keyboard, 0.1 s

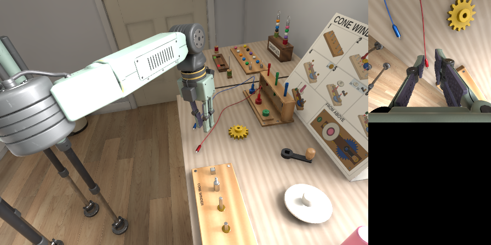R 1 429 518, 8 99 -9, 82 -12 -56, 20. Camera 1286, -8 63 77, 99 13 0

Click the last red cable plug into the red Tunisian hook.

> a3 f4 s4 i1 q2 j1
